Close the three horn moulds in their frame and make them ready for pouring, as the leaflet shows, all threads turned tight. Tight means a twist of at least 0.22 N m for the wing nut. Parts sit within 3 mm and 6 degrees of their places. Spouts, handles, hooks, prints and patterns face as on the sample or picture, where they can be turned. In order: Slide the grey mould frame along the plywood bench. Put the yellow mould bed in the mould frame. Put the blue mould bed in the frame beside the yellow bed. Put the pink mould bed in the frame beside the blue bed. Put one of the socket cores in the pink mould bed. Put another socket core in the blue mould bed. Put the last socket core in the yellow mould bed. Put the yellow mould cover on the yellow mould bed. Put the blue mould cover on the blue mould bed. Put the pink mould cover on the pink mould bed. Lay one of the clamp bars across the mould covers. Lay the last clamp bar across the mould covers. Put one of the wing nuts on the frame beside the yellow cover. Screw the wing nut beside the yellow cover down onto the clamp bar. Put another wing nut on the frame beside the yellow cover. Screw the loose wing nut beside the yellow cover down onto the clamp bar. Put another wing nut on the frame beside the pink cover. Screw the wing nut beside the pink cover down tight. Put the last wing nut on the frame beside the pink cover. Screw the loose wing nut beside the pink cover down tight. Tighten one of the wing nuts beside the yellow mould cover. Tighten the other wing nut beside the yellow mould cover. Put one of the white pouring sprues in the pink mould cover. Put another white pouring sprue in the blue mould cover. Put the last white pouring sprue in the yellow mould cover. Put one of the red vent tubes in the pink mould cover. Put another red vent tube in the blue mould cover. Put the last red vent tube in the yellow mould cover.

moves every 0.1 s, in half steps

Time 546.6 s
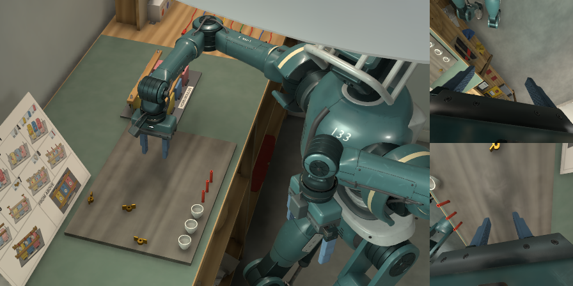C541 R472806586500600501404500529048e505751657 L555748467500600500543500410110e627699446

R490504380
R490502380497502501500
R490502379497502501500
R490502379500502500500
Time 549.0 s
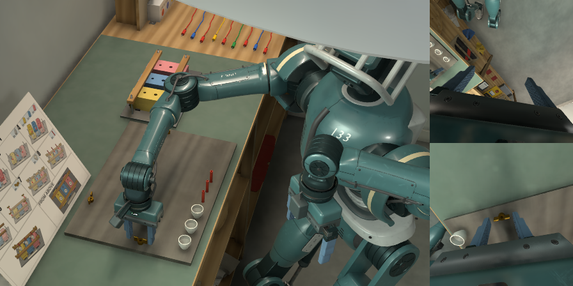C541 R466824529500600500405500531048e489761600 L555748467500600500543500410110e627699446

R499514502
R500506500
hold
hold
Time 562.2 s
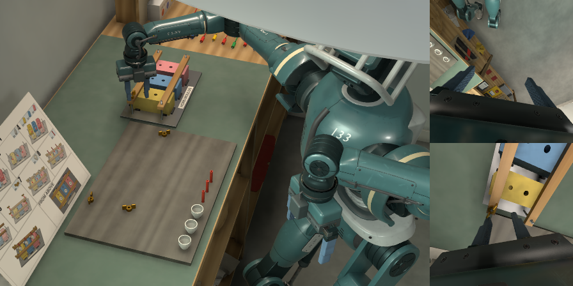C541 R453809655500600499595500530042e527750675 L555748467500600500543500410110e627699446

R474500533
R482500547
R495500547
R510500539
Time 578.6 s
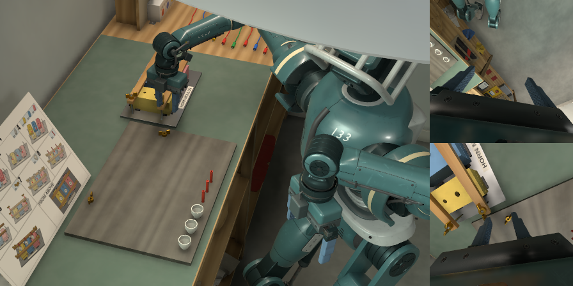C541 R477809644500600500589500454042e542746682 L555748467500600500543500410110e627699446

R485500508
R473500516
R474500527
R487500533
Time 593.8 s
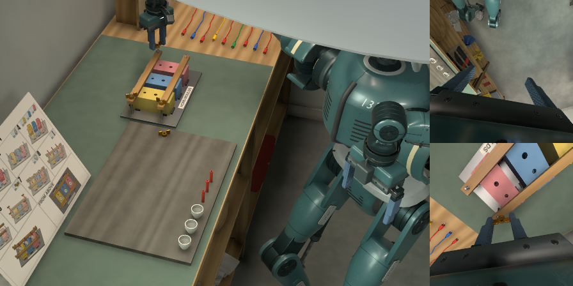C541 R465804719501600499431500428034e538747700 L588748492500600500557500418110e663699483

R502514530502504501500
R501514509
R498508499
hold
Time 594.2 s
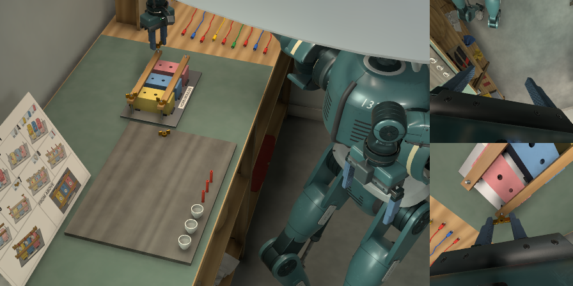C541 R465807722500600500430500429034e537747700 L588748492500600500557500418110e663699483

hold
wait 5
R502504501
R503508499
R501508498
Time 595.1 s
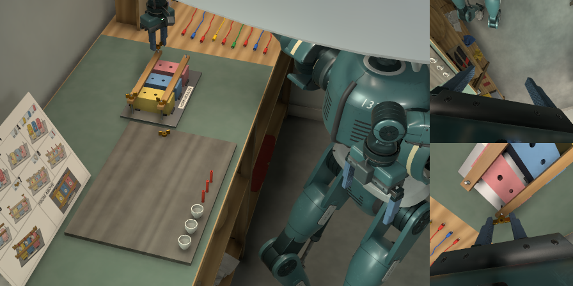C541 R465808722500600500430500429034e537747700 L588748492500600500557500418110e663699483

R500506500
R500504500
R500502500
R500502500
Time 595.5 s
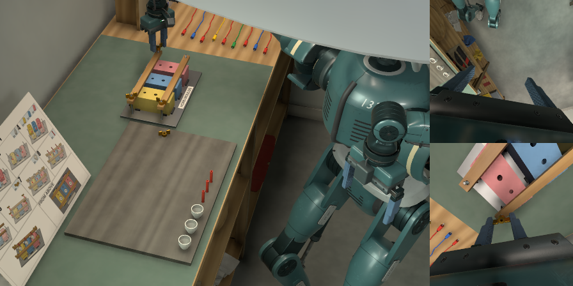C541 R465808722500600500430500429034e537747700 L588748492500600500557500418110e663699483

hold
R500502500
R500502500
R500504500
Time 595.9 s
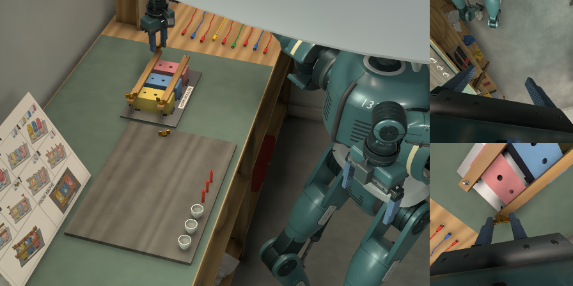C541 R465809722500600500430500429034e537747700 L588748492500600500557500418110e663699483

R500508500
hold
hold
hold
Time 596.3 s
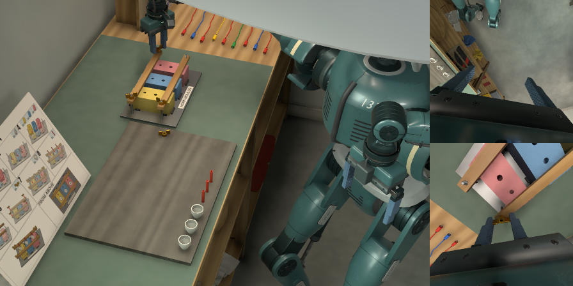C541 R465810722500600500430500429034e537747700 L588748492500600500557500418110e663699483

R500504500
R500506500
R500504500
R500502500500506500500
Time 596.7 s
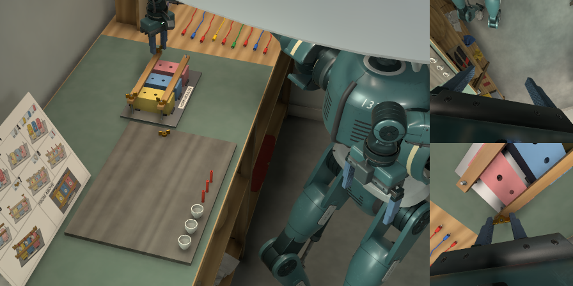C541 R465811722500600500429500429034e537747700 L588748491500600500557500418110e663699483

R500502500500544500500
R500502500500586500500
R500502500500606500500
R500502500500610500500
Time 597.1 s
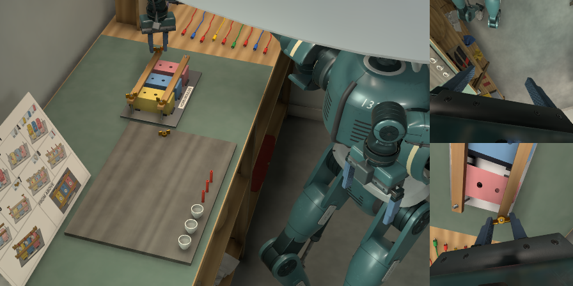C541 R465811721500600500401500485034e536747700 L588748491500600500557500418110e663699483

R500502500500610500500
R502502501500608500500
R502502501500610500500e503504503
R502502501500610500500
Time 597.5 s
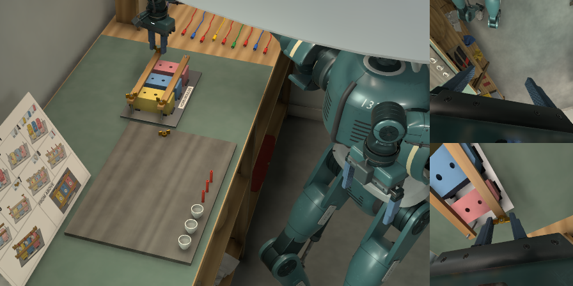C541 R465811722500600499422501563034e536747700 L588748491500600500557500418110e663699483

R502502501500610500500
R502502501500610500500
R502502501502610501500
R502502501502610501500
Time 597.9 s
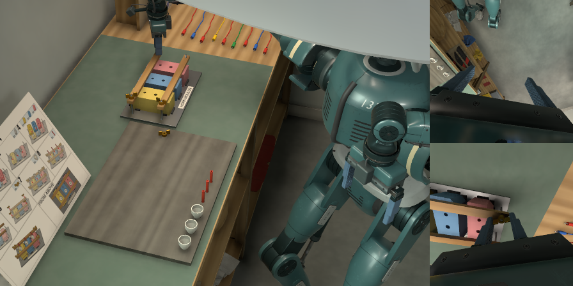C541 R465811722500600499494501600034e536747699 L588748492500600500557500418110e663699483

R502500501500608500500
R503500499500598500510
R503500499500562500508
hold
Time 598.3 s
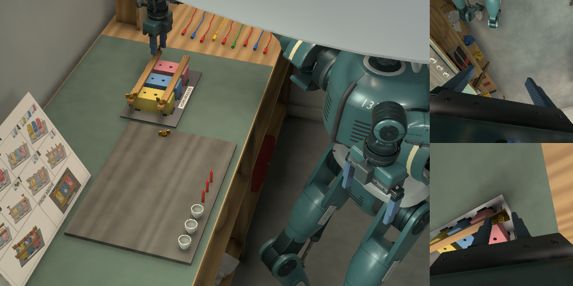C541 R465811722500600499550500587042e537746700 L588748492500600500557500418110e663699483

hold
R503500499e503506505
R513496494
R520490484500500500500
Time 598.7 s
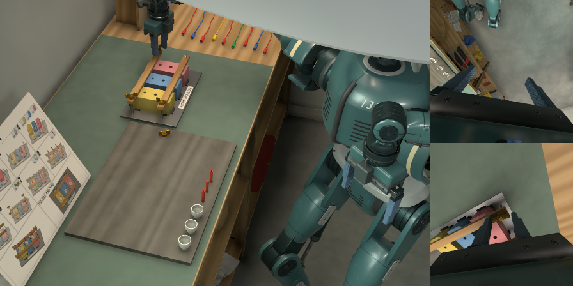C541 R467810720500600500549500587042e538746701 L588748492500600500557500418110e663699483

R516490472
R503492461
R491496459
R484500467
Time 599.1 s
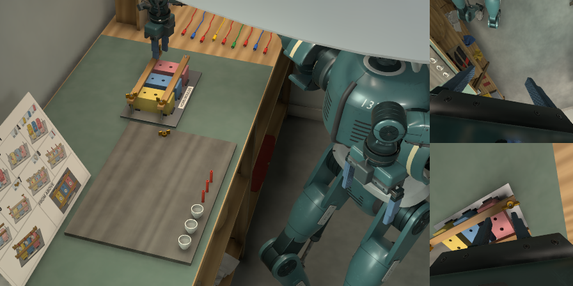C541 R467809713500600500550500587042e541745702 L588748491500600500557500418110e663699483

R475502479
R467500491
R458500507
R455500521
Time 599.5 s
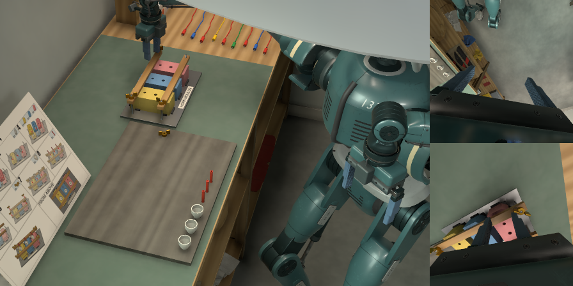C541 R459809712501600499550500587042e534747698 L588748492500600500557500418110e663699483

R465500528
R483500532
R501500534
R516500535
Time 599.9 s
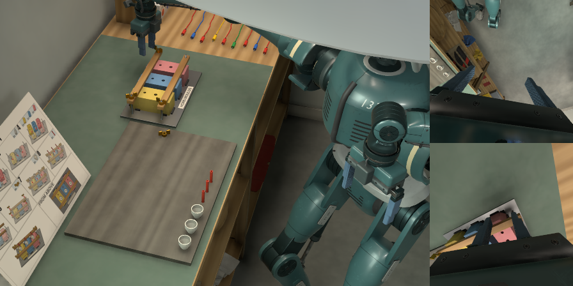C541 R457809718500600499549501587042e527750693 L588748491500600500557500418110e663699483

R527500526
R535500516
R541500497
R545500479
